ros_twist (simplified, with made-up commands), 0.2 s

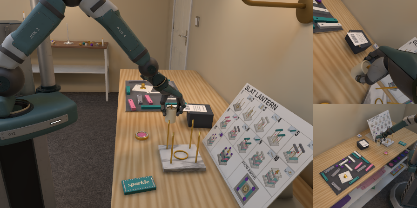R 277 544 108, 0 0 -100, 39 92 0, 38, tips 15 19 124, 21 73 125, 4 72 125. Base. Camera 910 -164 545, -66 64 -39, 68 73 5

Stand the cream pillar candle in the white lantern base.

twist: {linear: {x: -0.002, y: 0.001, z: 0.002}, angular: {x: 0.00, y: 0.00, z: 0.00}}
gripper: {position: 0.024}
thumb: {thumb_x: 0.000, thumb_y: 0.000, thumb_z: 0.000}
index: {index_x: 0.000, index_y: 0.000, index_z: 0.000}
middle: {middle_x: 0.000, middle_y: 0.000, middle_z: 0.000}
cmd_vel: {linear: {x: -0.021, y: 0.001}, angular: {z: -0.31}}
